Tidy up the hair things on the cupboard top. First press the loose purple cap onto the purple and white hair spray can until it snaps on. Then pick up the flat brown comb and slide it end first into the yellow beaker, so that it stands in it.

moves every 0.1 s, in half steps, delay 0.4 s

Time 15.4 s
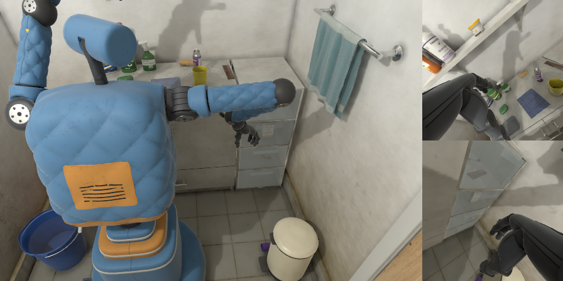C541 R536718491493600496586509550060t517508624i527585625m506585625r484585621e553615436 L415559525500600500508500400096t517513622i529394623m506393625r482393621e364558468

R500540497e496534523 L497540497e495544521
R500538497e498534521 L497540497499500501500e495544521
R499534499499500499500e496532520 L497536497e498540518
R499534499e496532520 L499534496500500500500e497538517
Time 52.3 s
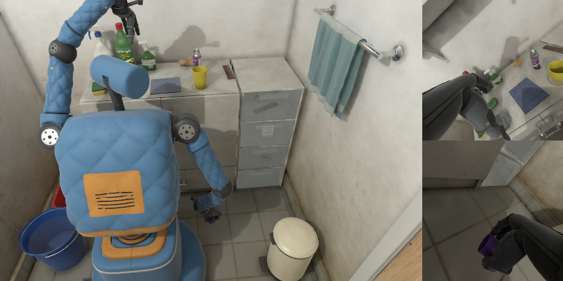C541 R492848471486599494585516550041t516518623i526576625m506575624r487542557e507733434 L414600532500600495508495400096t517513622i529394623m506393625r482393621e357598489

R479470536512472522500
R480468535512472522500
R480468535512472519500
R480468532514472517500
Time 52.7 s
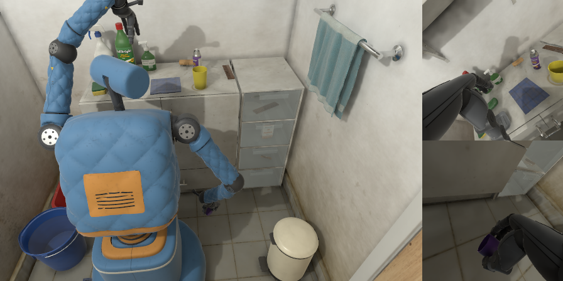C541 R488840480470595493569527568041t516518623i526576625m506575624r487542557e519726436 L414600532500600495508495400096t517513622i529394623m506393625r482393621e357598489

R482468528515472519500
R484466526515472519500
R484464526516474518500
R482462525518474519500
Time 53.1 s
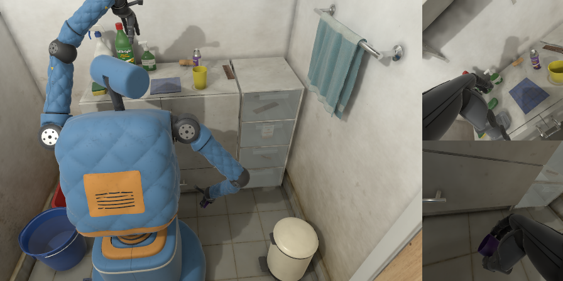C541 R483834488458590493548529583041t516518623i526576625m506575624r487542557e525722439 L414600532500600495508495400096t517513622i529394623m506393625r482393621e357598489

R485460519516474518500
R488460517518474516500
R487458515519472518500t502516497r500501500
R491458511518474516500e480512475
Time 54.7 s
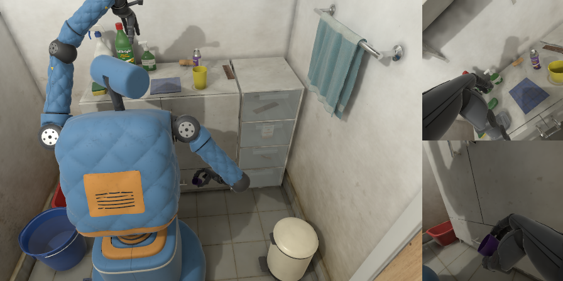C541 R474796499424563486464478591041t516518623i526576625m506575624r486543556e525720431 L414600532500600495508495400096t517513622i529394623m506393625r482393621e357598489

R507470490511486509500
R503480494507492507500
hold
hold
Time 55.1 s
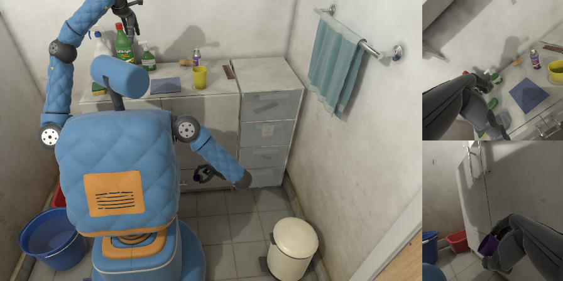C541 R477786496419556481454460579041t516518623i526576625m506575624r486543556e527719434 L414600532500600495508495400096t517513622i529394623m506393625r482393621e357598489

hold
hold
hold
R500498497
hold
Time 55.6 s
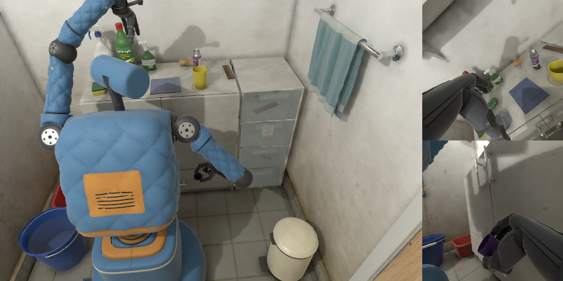C541 R477783495418553479451455575041t516518623i526576625m506575624r486543556e528719435 L414600532500600495508495400096t517513622i529394623m506393625r482393621e357598489

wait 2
R499492499 L499492496
R497480500e510480507 L499478493e504484493
R499464501e515460513 L499462490e503468486
R500450500503500500500e518448513 L498450489503500500500e508460482
R500444497e519444509 L497446494e516460479
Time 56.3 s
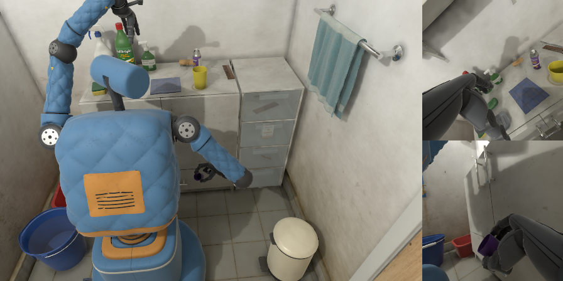C541 R478783495418553479451455575041t516518623i526576625m506575624r486543556e528719435 L414600532500600495508495400096t517513622i529394623m506393625r482393621e357598489

R500444500e517446506 L497446497e521460478
R500452500e508454506 L497452497e515464484
R500458500e505458506 L497458500e513466488
R499460499e503462506 L497460500e510466488
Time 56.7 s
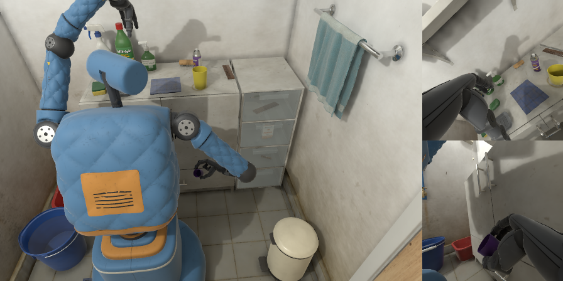C541 R477774495418553479451454574041t516518623i526576625m506575624r486543556e531710436 L414591530500600496508496400096t517513622i529394623m506393625r482393621e358592485

R497458497e503460506 L497460500e513466488
R499456499e504458507 L499460501e516466488
R500462497499500499500e501460507 L499464501e513466491
R500472497e493468510 L497474503499500499500e502470496
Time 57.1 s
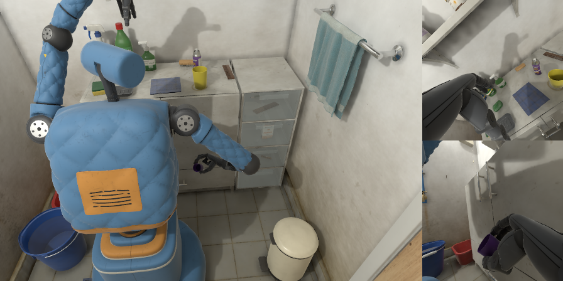C541 R478764496418553480451454574041t516518623i526576625m506575624r486543556e534699437 L414581530500600496508496400096t517513622i529394623m506393625r482393621e362583480

Re495482513 L496490504e499484501
L496500504
R499498499
R499494499500500500500
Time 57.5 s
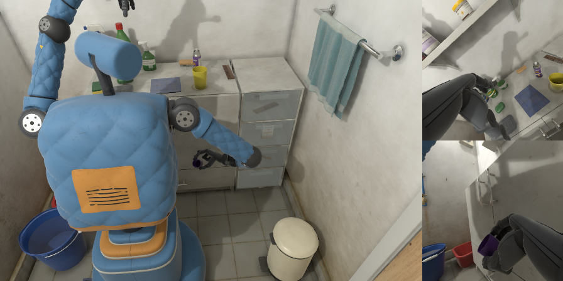C541 R478756495418554479451455575041t516518623i526576625m506575624r486543556e535690438 L414573531500600496508496400096t517513622i529394623m506393625r482393621e364574477

hold
R499494499
R497478500507498502500
R494456503515496502500
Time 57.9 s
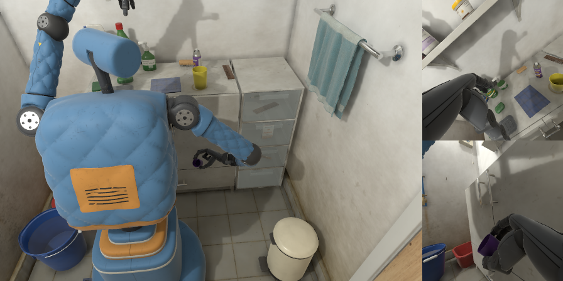C541 R478756495418553479451455575041t516518623i526576625m506575624r486543556e534687439 L414573532501600495508495400096t517513622i529394623m506393625r482393621e364572477

R493432507524494502500
R490414510532492505500
R490406510535492505500
R488406508535492505500
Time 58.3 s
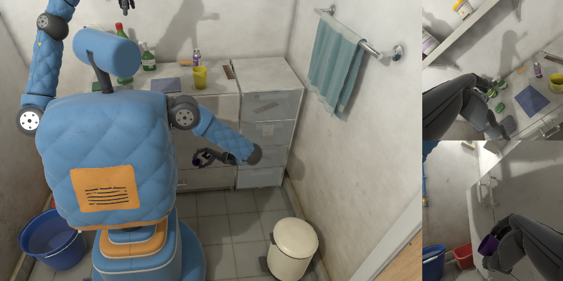C541 R477752495418554480451452572041t516518623i526576625m506575624r486543556e535686439 L414573532501600495508495400096t517513622i529394623m506393625r482393621e364572477

R487406509535492508500
R487404509535492508500
R488404508535492505500t503516498
R488406508535492505500
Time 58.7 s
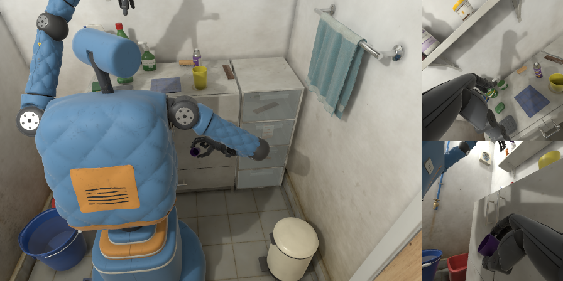C541 R475734498417555489449435556041t516518623i526576625m506575624r486543556e541678437 L414573532501600495508495400096t517513622i529394623m506393625r482393621e364572477

R490406510535490508500e507484502
R490406510535490508500
R488406508535492505500
R488406508535492505500
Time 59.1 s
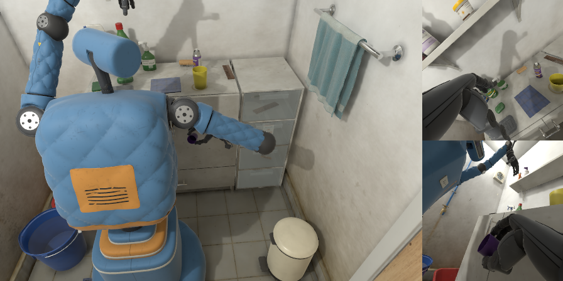C541 R472714501415553498449420532041t517518623i526576625m506575624r486543556e546670436 L414573532501600495508495400096t517513622i529394623m506393625r482393621e364572477

R488408508535492505500
R487408509535492508500
R490408512535492508500t500516497
R492410512535492505500
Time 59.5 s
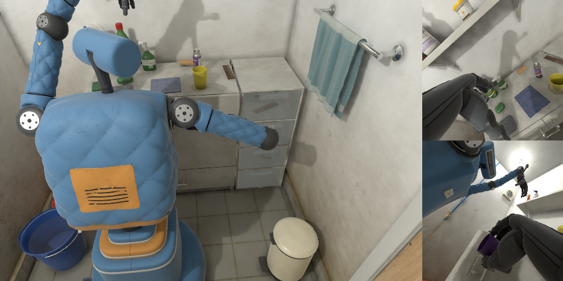C541 R470693504413549506451413506041t518518624i526576625m506575624r486543556e548664437 L414573532501600495508495400096t517513622i529394623m506393625r482393621e363572477

R494414517535494503500
R495418521537496504500
R499424525537498504500
R503430530537498501500
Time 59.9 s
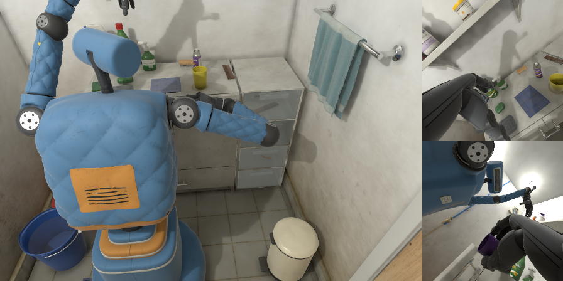C541 R468673507410542513456413479041t517518624i526576625m506575624r486543556e549662440 L414573532501600495508495400096t517513622i529394623m506393625r482393621e363572477

R504434534535500500500
R507438537535502500500
R510446540538502500500
R513450546537504498500
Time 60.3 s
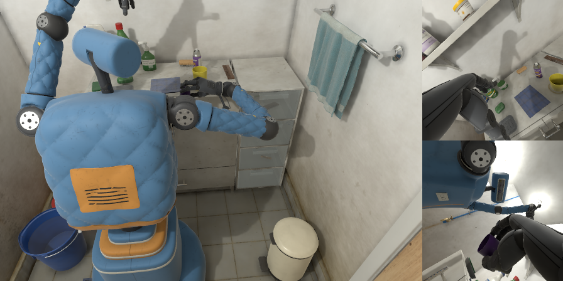C541 R467656513409536521458422454041t517518624i526576625m506575624r486543556e549660447 L414573532501600495508495400096t517513622i529394623m506393625r482393621e363572477

R515454551537506498500
R517460553535508497500
R519466556535510497500
R522468559535510497500
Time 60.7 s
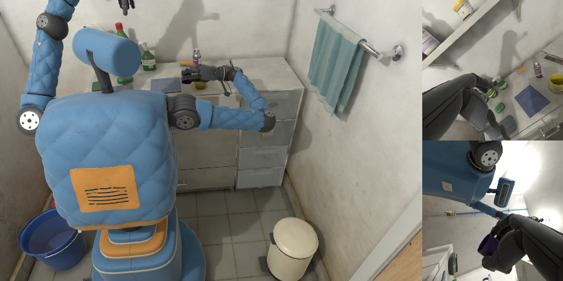C541 R470643523409529531458438434041t517518624i526576625m506575624r486543556e548659457 L414573532501600495508495400096t517513622i529394623m506393625r482393621e363572477

R522472559535510497500
R522474562535512497500
R522474564534512496500
R520474569534514496500
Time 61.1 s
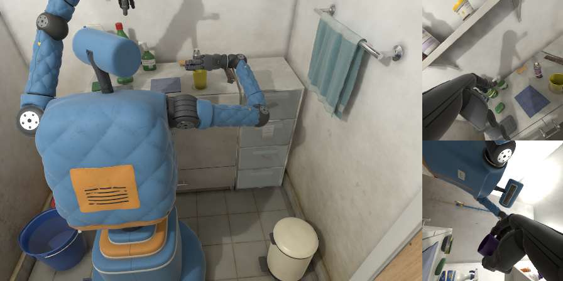C541 R474635536412520543452459422041t517518624i526576625m506575624r486543556e544661468 L414573532501600495508495400096t517513622i529394623m506393625r482393621e363572477

R513480578531516495500
R505486591528520495500
R494494596520522495500
R487502597511524498500
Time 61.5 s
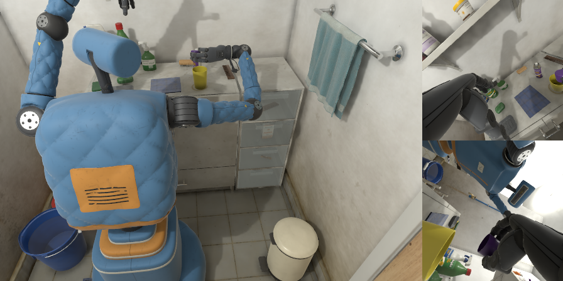C541 R480629551417510554445482419041t517518624i526576625m506575624r486543556e538660479 L414573532501600495508495400096t517513622i529394623m506393625r482393621e363572477

R483506587506524500500
R480508573503520500500
R484506550500516500500
R488504531500512500500
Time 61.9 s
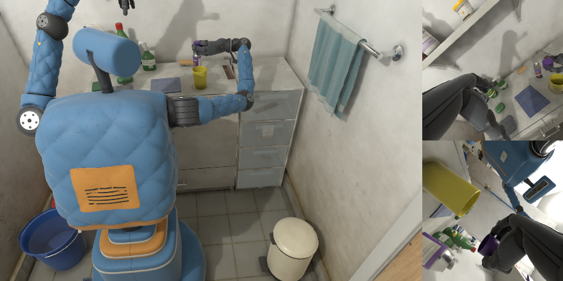C541 R481627573425501567433499425041t517518624i526576625m506575624r486543556e530657491 L414573532501600495508495400096t517513622i529394623m506393625r482393621e363572477

R494500514
hold
hold
hold
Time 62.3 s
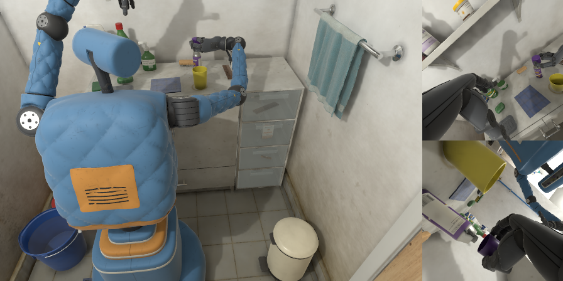C541 R478629588435500576424500435041t517518624i526576625m506575624r486543556e523655499 L414573532501600495508495400096t517513622i529394623m506393625r482393621e363572477

hold
hold
R499496496
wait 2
R499514496
R499534493
R500540494
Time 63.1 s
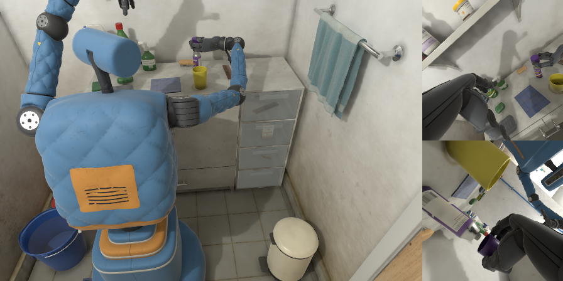C541 R478630589436500577423500436041t517518624i526576625m506575624r486543556e523655500 L414573532501600495508495400096t517513622i529394623m506393625r482393621e363572477

R499536496
R497528497
R497522497
R497520497
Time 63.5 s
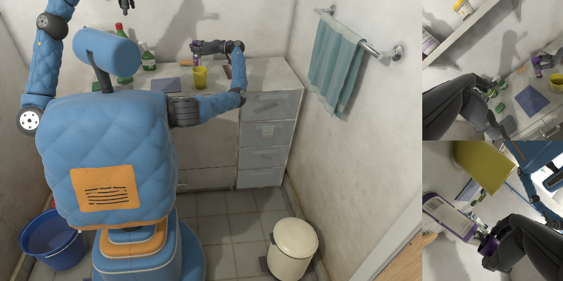C541 R478635588436500577423500436041t517518624i526576625m506575624r486543556e523657498 L414573532501600495508495400096t517513622i529394623m506393625r482393621e363572477

R497520497
R499520499t504516498i500492499
hold
Rt507517498
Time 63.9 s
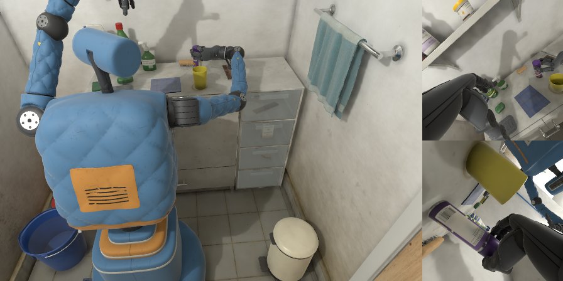C541 R478641588436499577423500436042t515517623i526576625m506576625r486543556e523661497 L414573532501600495508495400096t517513622i529394623m506393625r482393621e363572477

hold
Rt506513498i500494499m500494498
R499506499t502504500i500498500m500498500
R499502499t500499500i500501500m500501500
R499496499t500499500i500501500m500501500
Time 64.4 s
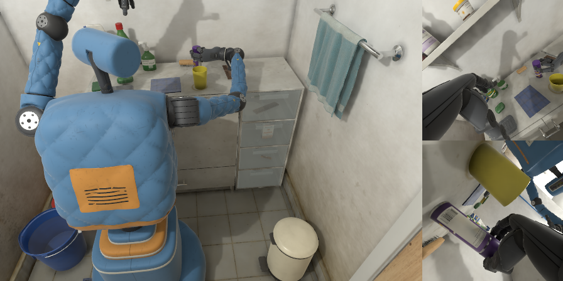C541 R478642588436498577423500436042t513517624i526576625m506576625r486543556e523662497 L414573532501600495508495400096t517513622i529394623m506393625r482393621e364572477

R499488499t500498500i500502500m500502500
R499484496t500498500i500502500m500502500
R499482493t500494500i501505500m500505500r500499502
R508478485t502495500i500505500m500506500r500499505
R518470475t503497500m500504500r500497507
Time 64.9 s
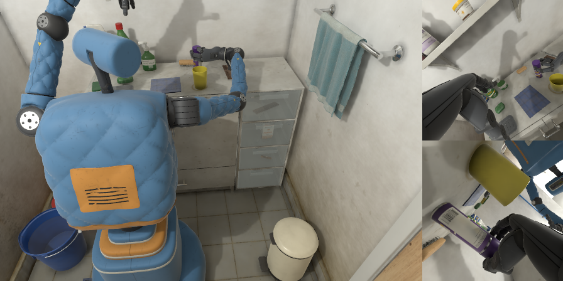C541 R478642589436500577423500436046t513515624i526577625m506577625r486543556e523661497 L414573532501600495508495400096t517513622i529394623m506393625r482393621e364572477

R531466466r500498507
R541466462r500499505
R544468465r500500503
R536474472 L497498497
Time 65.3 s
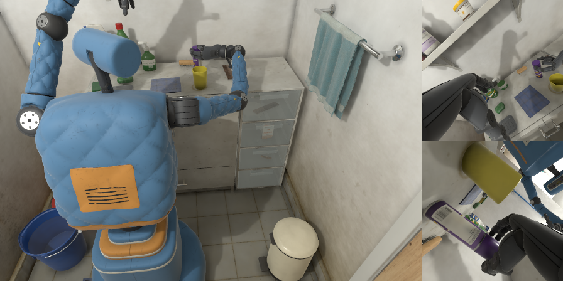C541 R480638587436500577423500436056t514510624i527582625m506583625r487542560e524660496 L414573532501600495508495400096t517513622i529394623m506393625r482393621e363572477

R520484484r500500501
R504494493
Rt501500500
hold
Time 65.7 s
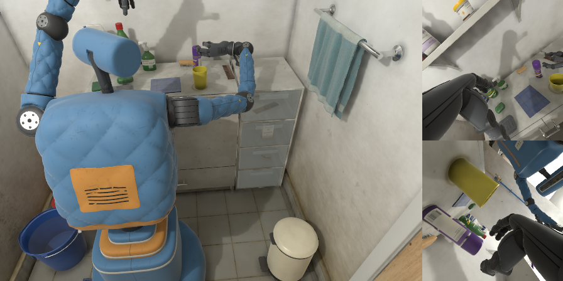C541 R489632579436500577423500436056t516510624i527583625m506583625r487540566e530658491 L414573532501600495508495400096t517513622i529394623m506393625r482393621e363572477

hold
Rt500498500i500503500m500495498
Rt500491501i501511501m500482489
Rt500483500i502515501m500468473
Rt500480498i501516499m500467461
Rt500485497i501512497m500479463
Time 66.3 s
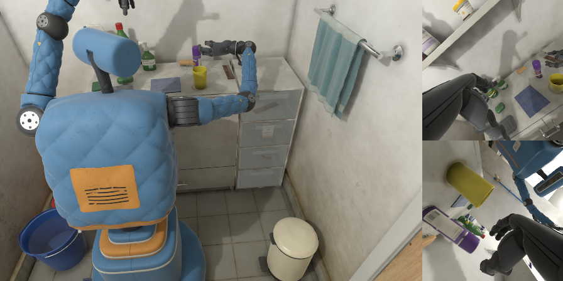C541 R490631578436500577423500436057t517510624i527583625m506583625r487540566e532657490 L414573532501600495508495400096t517513622i529394623m506393625r482393621e364572477

hold
Rm500499491
Rm500500496
Rt500502501i500502500m500500498
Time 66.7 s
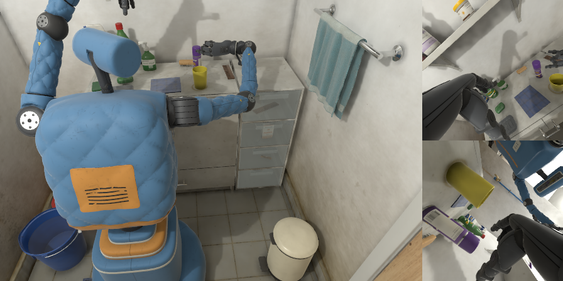C541 R490631578436500577423500436065t517492623i528600625m506548592r487540566e532657490 L414573532501600495508495400096t517513622i529394623m506393625r482393621e364572477

R504500499496504498500t500513502i499496500
R513508502487508495500t500517500i499490500
R521516502480512494500t500515497i499488499
R527520505475516493500t500511491i499489494
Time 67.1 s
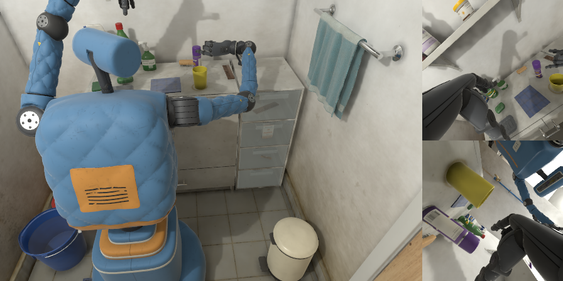C541 R490631578436500577423500436069t517487622i529601625m506544576r487540566e532657490 L414573532501600495508495400096t517513622i529394623m506393625r482393621e364572477

R531524507471520492500t500512486i499489488
R531526507471520492500t500508493i499491492
R531524507472520491500t501504500i500496499m500500499r500500499
R531524510472520491500t500500497i500500497m500499500r500500501
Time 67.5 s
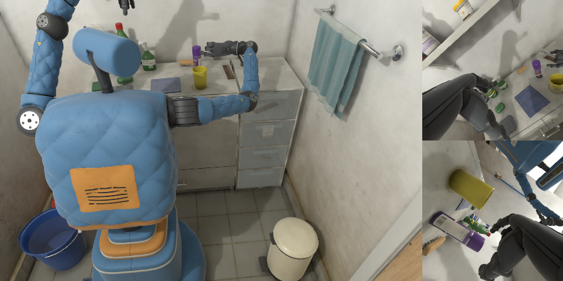C541 R494634579442511581419496442046t517504621i528590625m506544575r487540566e534656488 L414573532501600495508495400096t517513622i529394623m506393625r482393621e364572477

R531524510471520492500t500499499i500500499r500500501
R531524510471520492500t500504498i500496498m500500498r500500499
R531524510472520491500t500501497i500499497m500501500r500500499
R531524510472518491500t500501499i500500499
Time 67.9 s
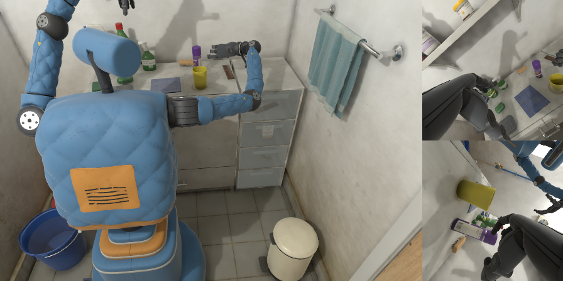C541 R502641582456533583410490457033t517513614i527580617m506544575r487540566e537653485 L414573532501600495508495400096t517513622i529394623m506393625r482393621e363572477

R531528510471518492500t500503499i500497499m500500499r500500499
R531532510471520492500t500499500i500501500m500500501r500500501
R532540511472518491500t500503499i500497498m500500499r500500499
R532550511476516492500t500498498i500501496m500500501r500500501
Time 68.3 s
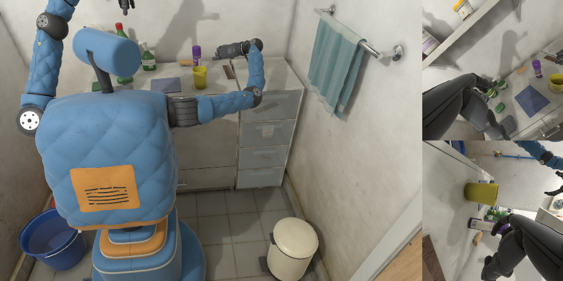C541 R510649585471554579404488473029t517515610i527578613m506544574r487540566e538649485 L414573532501600495508495400096t517513622i529394623m506393625r482393621e363572477

R524548508483512494500t500501500i500499500
R517534503490508495500t500504499i500496499m500500498r500500498
R508516500494504497500t500499500i500501499m500500501r500500501
R501504499t500498499m500500501r500500501
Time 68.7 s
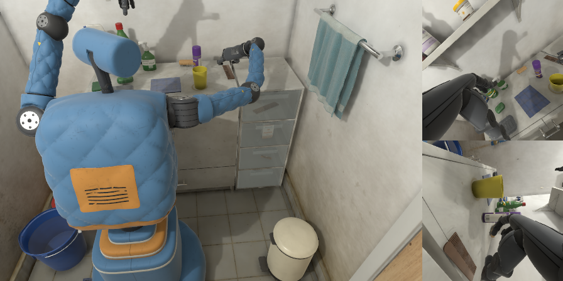C541 R518658587485571568401489489028t517516609i527577612m506544574r487540566e536646489 L414573532501600495508495400096t517513622i529394623m506393625r482393621e363572477

hold
hold
R497500497
R497514497500502500500
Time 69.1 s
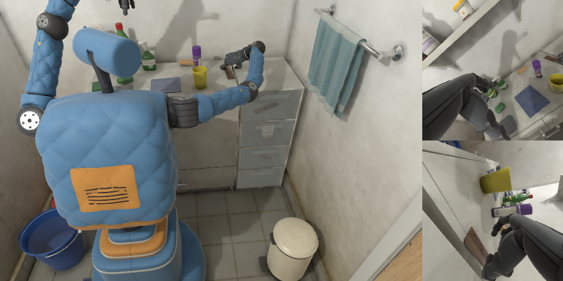C541 R522666588490577563401491495026t517517608i527576610m506544574r487540566e534646491 L414573532501600495508495400096t517513622i529394623m506393625r482393621e363572477

R497528497
R497534497
R497530497
R497522497
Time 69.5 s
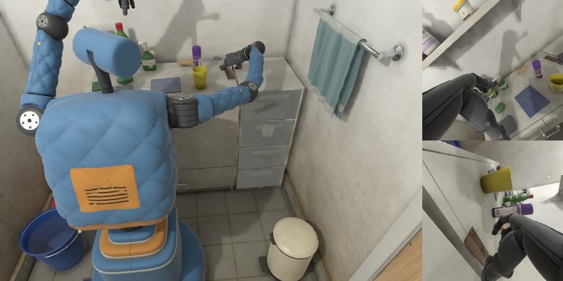C541 R522667588490577563400491495030t517515608i527578609m506544575r487540567e534646491 L414573532501600495508495400096t517513622i529394623m506393625r482393621e363572477

R496512496
R497504497
R497502497
hold
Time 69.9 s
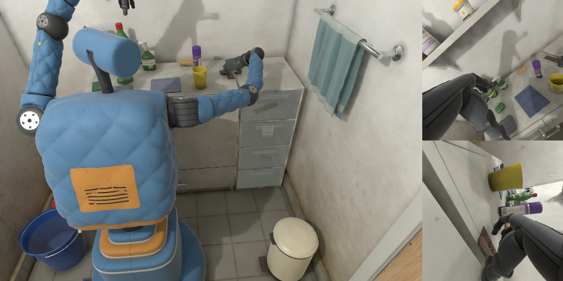C541 R522674588491577563400491496030t517515608i527578609m506544575r487540567e534649490 L414573532501600495508495400096t517513622i529394623m506393625r482393621e363572477

hold
Rt500503499i500497500
R499500496t500505500i500495500
R500498497
R500498497t500504500i500495500
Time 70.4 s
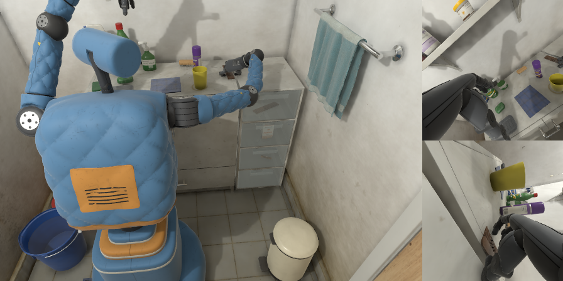C541 R522675588490577564401491496029t517515608i527577609m506544575r487540567e534650489 L414573532501600495508495400096t517513622i529394623m506393625r482393621e363572477

Rt500503500i500495500
Ri500495500
Rt500502500i500495500
Rt500500499i500499500m500500499
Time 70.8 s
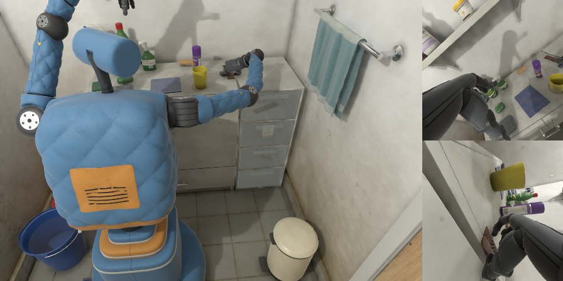C541 R522675588490577563401491496023t517519608i526574609m506544575r487540567e534650490 L414573532501600495508495400096t517513622i529394623m506393625r482393621e364572477

Rt501504498i500496498m500500497r500500497
Rt501508498i500493497
R499496499t501508498m500500497r500500497
Rt501509498i499490497m500500497r500500497
R497496497t501508498i499492498m500500497r500500497
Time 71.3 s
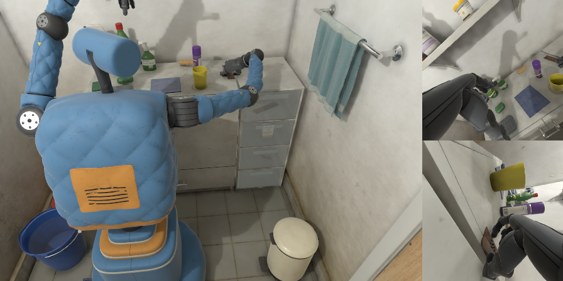C541 R522675588490577563400491496020t517520608i526570609m506544575r487540567e534650489 L414573532501600495508495400096t517513622i529394623m506393625r482393621e364572477

Rt501505499i500494499m500500497r500500497
Rt501504499i500496499m500500497r500500497
R497494497m500500497
R497480497m500500497r500501498
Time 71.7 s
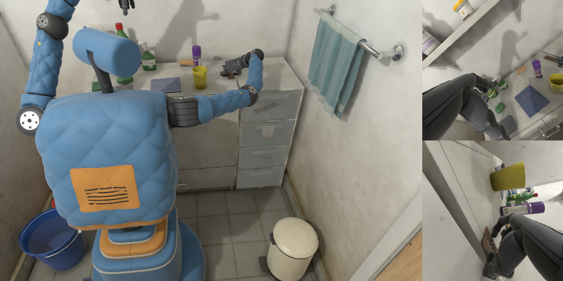C541 R522675588491577563400491496020t517521608i526570608m506544571r487540563e534650490 L414573532501600495508495400096t517513622i529394623m506393625r482393621e364572477

R496464496m500500497r500501498
R493454493499502499500
R489448488494502500500
R478434479487504501500r500501499
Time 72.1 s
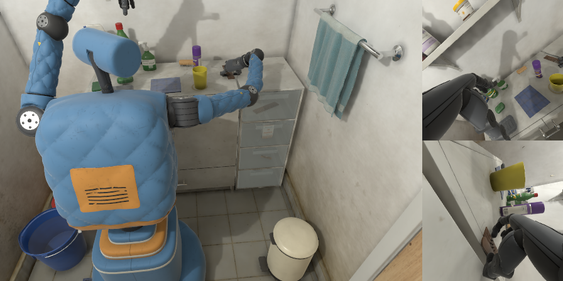C541 R522675588491577563400491496020t517521608i526570609m506544567r487540559e534650490 L414573532501600495508495400096t517513622i529394623m506393625r482393621e363572477

R466418469482508501500
R459408462477510499500
R456406459476510501500t501505498i500495498
R455406460474510502500t501504498m500501499
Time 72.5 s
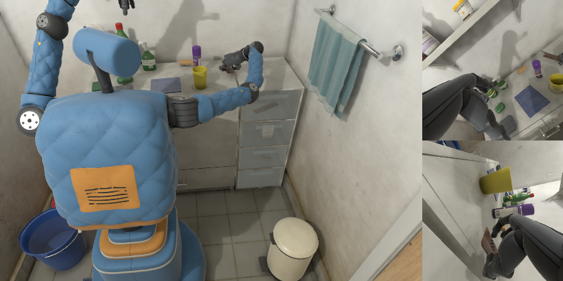C541 R520665587491579561400491498020t517521608i526570609m506544565r487541558e535646490 L414573532501600495508495400096t517513622i529394623m506393625r482393621e363572477

R453408462473510500500t501505498
R452408460473510500500t501504499
R451410456472510502500
R448418453470512500500
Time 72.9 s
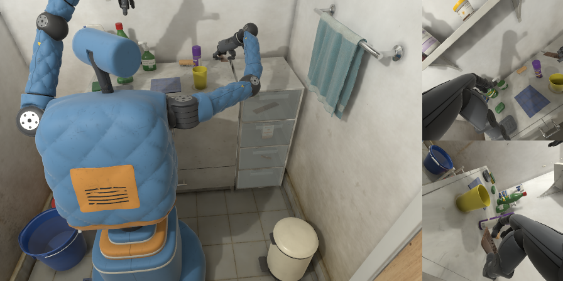C541 R512646578495588547401491507020t517521608i526570609m506544565r487542557e535638490 L414573532501600495508495400096t517513622i529394623m506393625r482393621e363572477

R441428448467514500500
R434442444466514502500t501505498
R433456442466514502500t501506498i500494498e483466508
R438472445469512502500t501507498i499493498e494468497
